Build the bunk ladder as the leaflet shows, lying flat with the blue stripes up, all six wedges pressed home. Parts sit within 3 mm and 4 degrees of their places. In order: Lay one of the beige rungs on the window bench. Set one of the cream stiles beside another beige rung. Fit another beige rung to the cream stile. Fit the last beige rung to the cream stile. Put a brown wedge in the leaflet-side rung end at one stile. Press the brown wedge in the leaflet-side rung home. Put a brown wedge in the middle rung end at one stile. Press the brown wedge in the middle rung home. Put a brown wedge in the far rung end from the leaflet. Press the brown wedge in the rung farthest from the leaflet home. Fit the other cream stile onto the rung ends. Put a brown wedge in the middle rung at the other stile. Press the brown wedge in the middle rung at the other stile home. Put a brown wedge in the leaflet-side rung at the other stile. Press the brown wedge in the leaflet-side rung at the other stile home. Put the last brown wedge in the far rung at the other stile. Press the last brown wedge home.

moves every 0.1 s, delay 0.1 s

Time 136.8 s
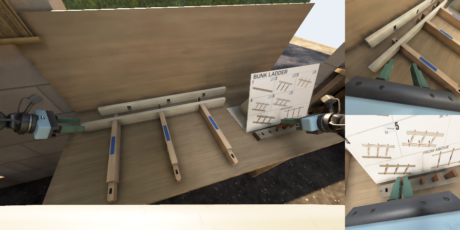C548 R636602338485573567598500522006e649543228 L406595327550571550570500429045e357543226 E500548

R453485498500506500500
R451488499500507500500
R451492501499508500500
R451494503499508500500
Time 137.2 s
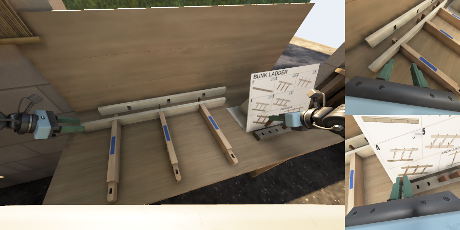C548 R613596338493574567599500511006e649544232 L406595327550571550570500429045e357543226 E500548

R451495505499509500500
R451495507499510501500e489509541
R452496510499510500500
R453497512499511500500
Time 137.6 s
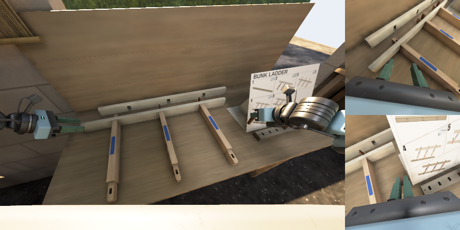C548 R592593341502575566600500497006e644548249 L406595326550571549570500429045e357543226 E500548

R453499514499512500500
R454499517499512500500
R455499519499512500500e460507553
R456500520499512500500
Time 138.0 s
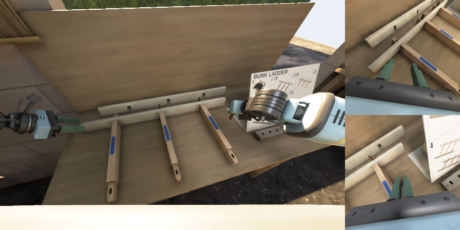C548 R571593348513576564598500479006e629553272 L406595327550571550570500429045e357543226 E500548

R457500520500512500500
R458501517500511500500
R467500512500509500500
R477501507499506500500
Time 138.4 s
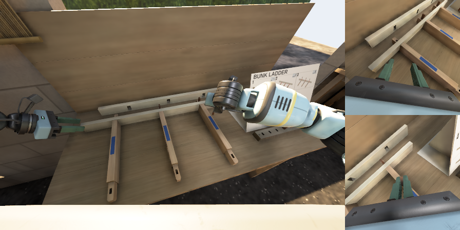C548 R556593355523576560594500465006e614556286 L406595327550571549570500429045e357543226 E500548

R489501503
hold
R500500500
hold
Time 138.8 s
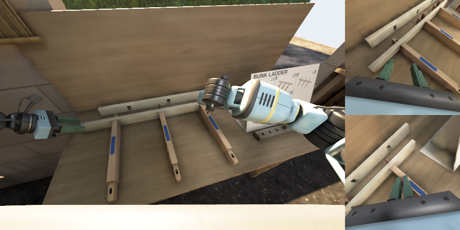C548 R551593356525577559592500461006e607557291 L406595327550571550570500429045e357543226 E500548

B500499501
B500498507
B500496518
B500494531
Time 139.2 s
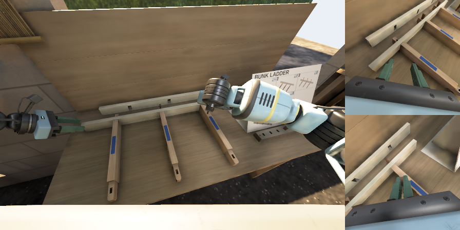C548 R551593356525577559592500461006e607557290 L406595327550571550570500429045e357543227 E500548

B500491543
B500489554
B500487562
B500486569
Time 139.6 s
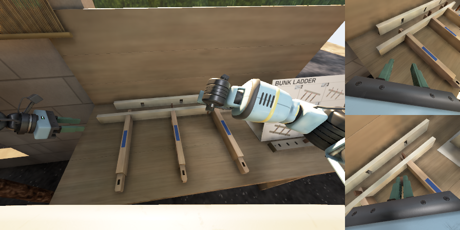C548 R551593356525577559592500461006e607557291 L405595327550571550570500429045e357543226 E500548

B500485573
B500484575
B500484575
B500485573
